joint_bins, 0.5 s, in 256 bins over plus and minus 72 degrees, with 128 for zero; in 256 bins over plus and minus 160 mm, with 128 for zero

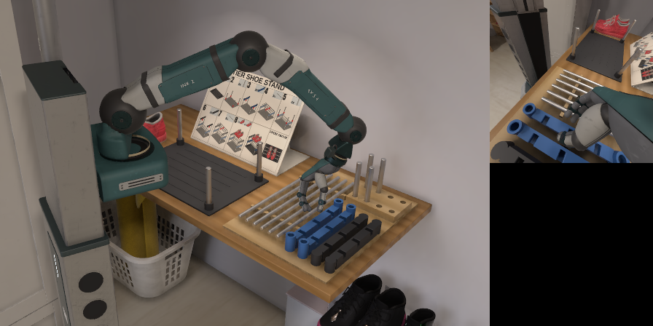R joints 22 58 76 71 -120, 503 -221 95, -26 -46 -85, -31 87 -37, 28, tips 15 25 125, 24 68 125, 6 69 125. Torso joints 698. Base. Camera -290 -1240 929, 43 76 -48, 88 -48 2

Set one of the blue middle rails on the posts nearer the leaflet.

128 131 126 127 128 74 128 128 128 128 128 128 128 128 128 128 128 128 128
